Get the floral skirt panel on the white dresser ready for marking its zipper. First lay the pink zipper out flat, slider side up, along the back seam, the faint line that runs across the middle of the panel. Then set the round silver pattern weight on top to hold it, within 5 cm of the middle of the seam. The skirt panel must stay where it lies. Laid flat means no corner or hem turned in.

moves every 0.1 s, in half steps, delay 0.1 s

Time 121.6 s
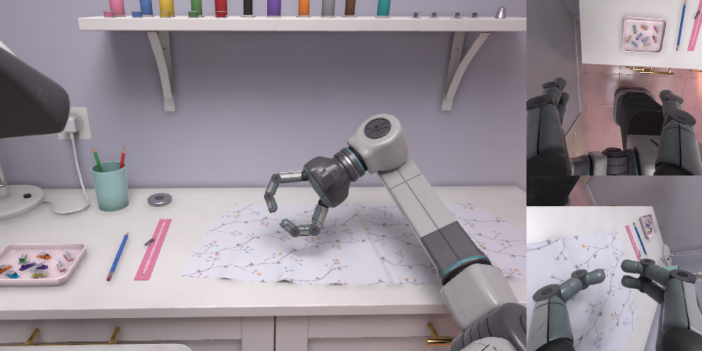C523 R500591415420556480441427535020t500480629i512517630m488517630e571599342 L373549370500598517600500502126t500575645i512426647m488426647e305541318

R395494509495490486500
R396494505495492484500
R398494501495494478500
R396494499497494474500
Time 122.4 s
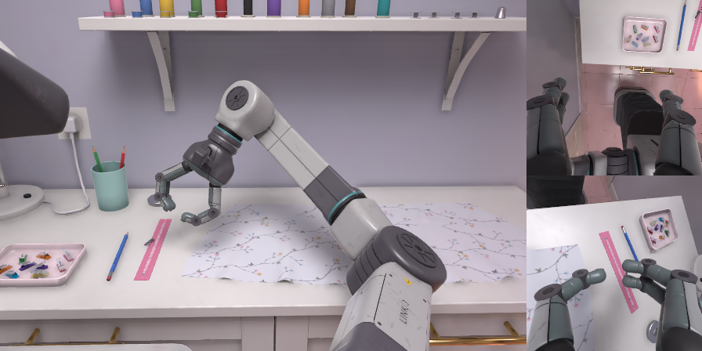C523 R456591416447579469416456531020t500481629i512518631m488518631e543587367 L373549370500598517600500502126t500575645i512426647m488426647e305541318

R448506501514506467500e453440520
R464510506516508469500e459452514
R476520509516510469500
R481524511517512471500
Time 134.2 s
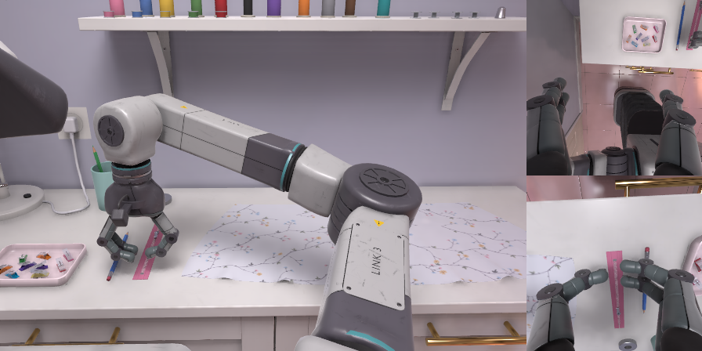C523 R446604401498600500400498498014t500484629i512515630m488515631e534565370 L373548370500598517600500502126t500575645i512426647m488426647e306541318

hold
hold
hold
R500500496
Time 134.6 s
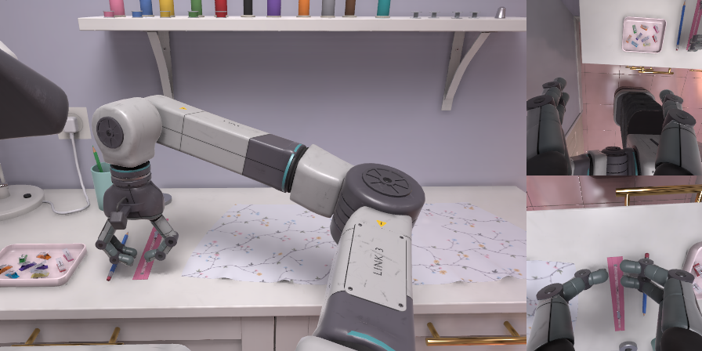C523 R446604400498600500400498498014t500484629i512515630m488515631e535565370 L373548370500598517600500502126t500575645i512426647m488426647e306541318

R502504496500498500500
R502508498
R502508498502498502500
R502508498
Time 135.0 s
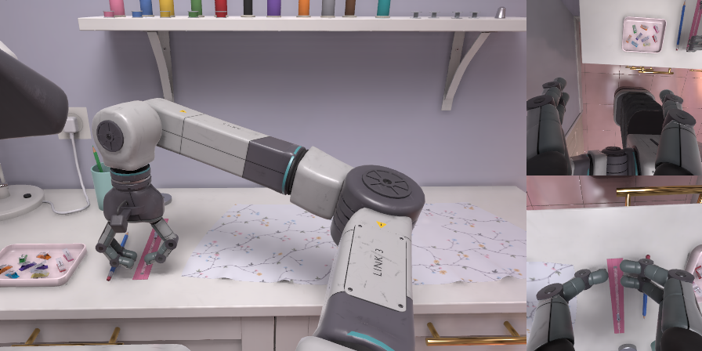C523 R446606399498600500400498497014t500484629i512515630m488515631e535566370 L373548370500598517600500502126t500575645i512426647m488426647e306541318

R502506498500498500500
R502508498
R502508498500498500500
R502506498
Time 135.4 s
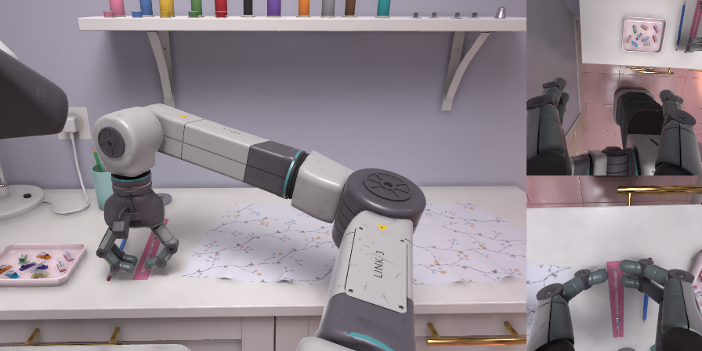C523 R446608399497600500400497495014t500484629i512515630m488515631e535567370 L373548370500598517600500502126t500575645i512426647m488426647e306541318

R502506498
R502506498
R502506498
R502504498
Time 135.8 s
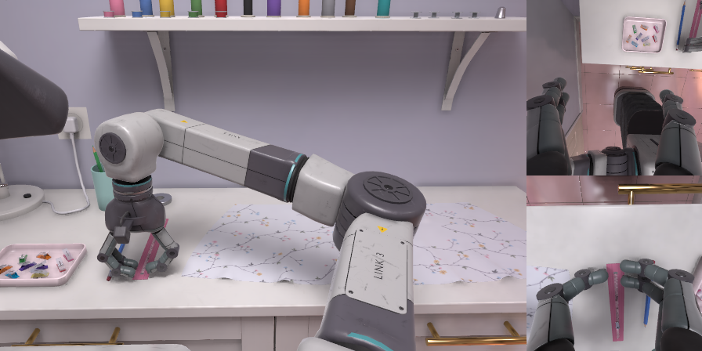C523 R446610399497600500400497495014t500484629i512515630m488515631e536568370 L373548370500598517600500502126t500575645i512426647m488426647e306541318

R502504498
R502504498
R502504498
R502504498
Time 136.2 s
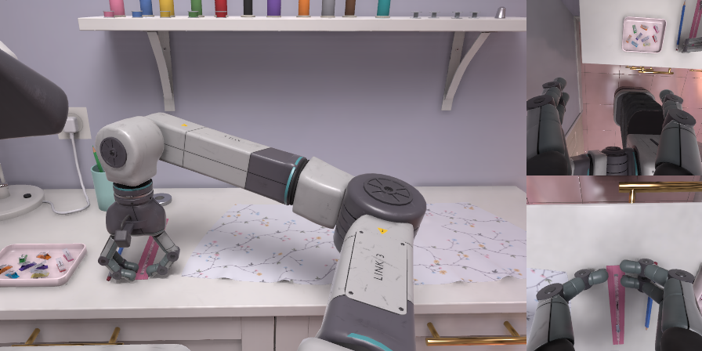C523 R446611399497600500400497495014t500484629i512515630m488515631e536569370 L373548370500598517600500502126t500575645i512426647m488426647e306541318

R502504498
R500504498
R502498498
R502496498t500500501
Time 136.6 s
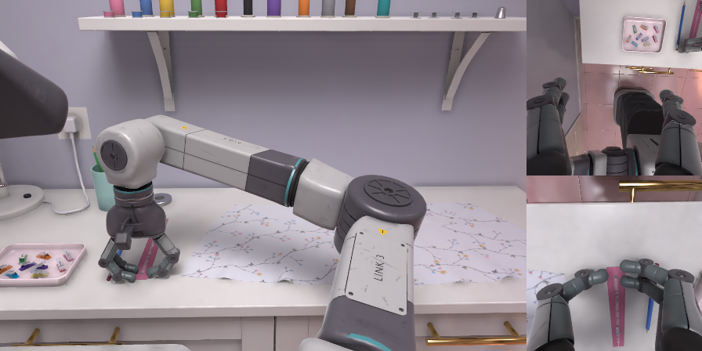C523 R446612399497600500400497495014t500484629i512515630m488515630e536569370 L373548370500598517600500502126t500575645i512426647m488426647e306541318

hold
hold
hold
hold
R500500498
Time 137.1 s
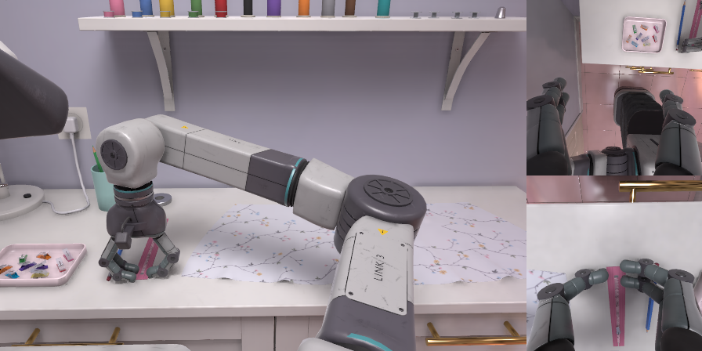C523 R446612399497600500400497495014t500484629i512515630m488515631e536569370 L373548370500598517600500502126t500575645i512426647m488426647e306541318

R500502498
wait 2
Rt500504500i500495500m500495500
R502502498
hold
Rt500503501i500495500m500496501
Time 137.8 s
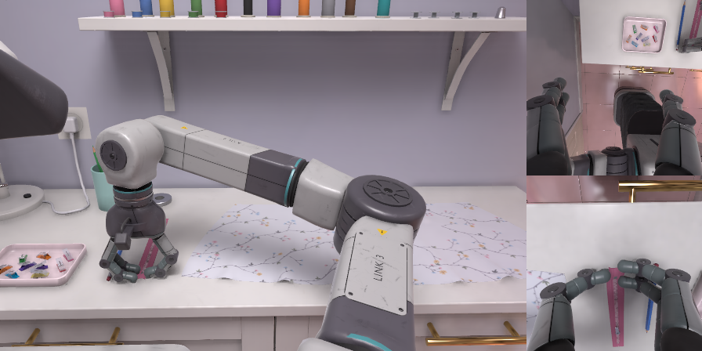C523 R446612399497600500400497495007t500488629i512511630m488511630e536569370 L373548370500598517600500502126t500575645i512426647m488426647e306541318

Rt500503501i500495501m500496501
Rm500496501
R502502498t500503500i500495500m500496500
Rt500504500i500495500m500495500
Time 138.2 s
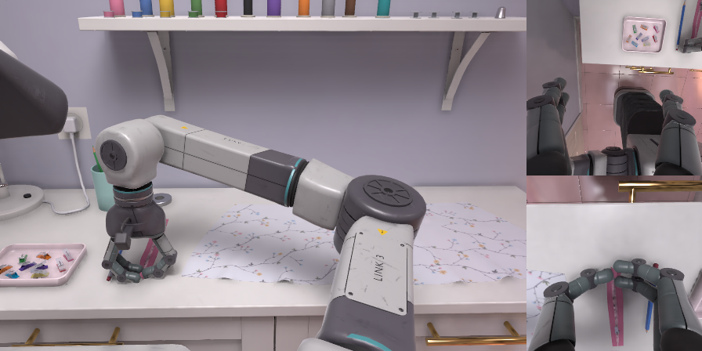C523 R446612399497600500400497495000t500490629i512507631m488507630e536569370 L373548370500598517600500502126t500575645i512426647m488426647e306541318

Ri500495500m500495500
Rt500499500i500498500m500500501
Rt500501499i500498499m500499499
Rt500503498i500497498m500498498
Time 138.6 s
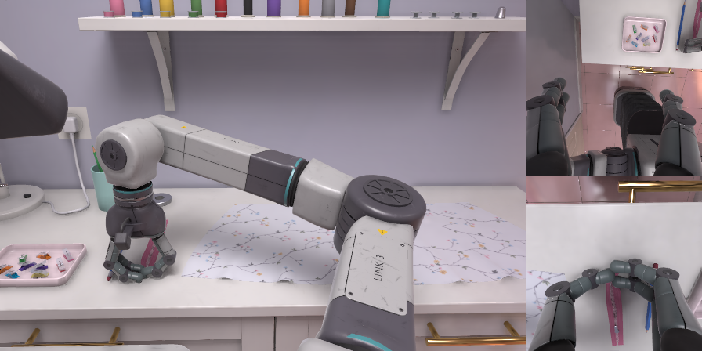C523 R446612399497600500400497495000t500492629i512503631m488504630e536569370 L373548370500598517600500502126t500575645i512426647m488426647e306541318

Rm500498499
hold
hold
R502494498
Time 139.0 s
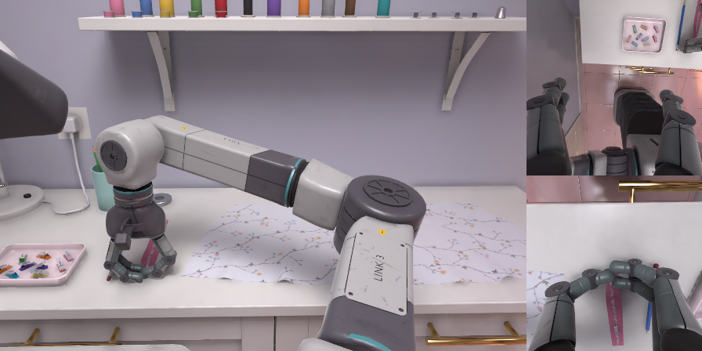C523 R446612399497600500400497495000t500492629i512502630m488504630e536569370 L373548370500598517600500502126t500575645i512426647m488426647e306541318

R502486498
R502480498
R502478498
hold
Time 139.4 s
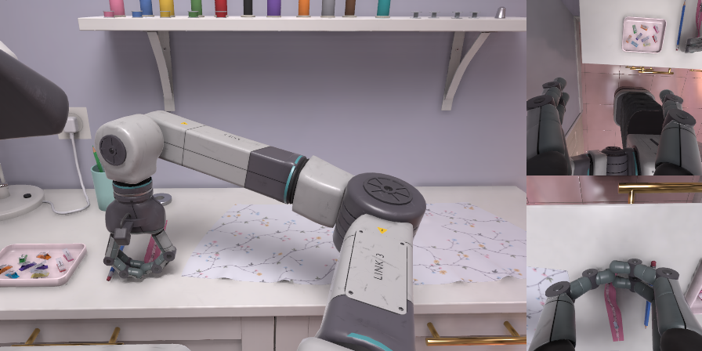C523 R446610399497600500400497495000t500493629i512502630m488504630e536568370 L373548370500598517600500502126t500575645i512426647m488426647e306541318

R502494498
hold
hold
hold
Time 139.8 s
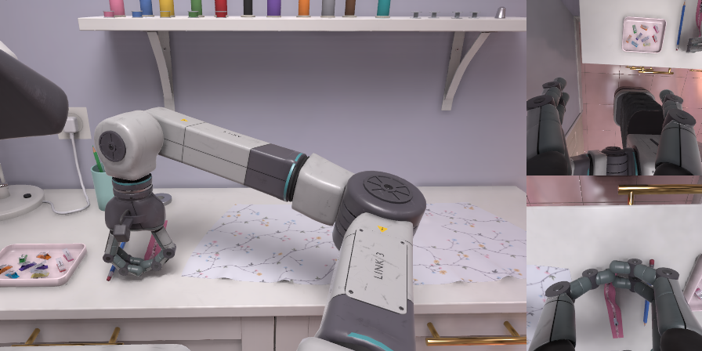C523 R446609399497600500400497495000t500493629i512502630m488504630e535568370 L373548370500598517600500502126t500575645i512426647m488426647e306541318

hold
R506498498500494498500
R512498499502488492500
R518498501503482488500
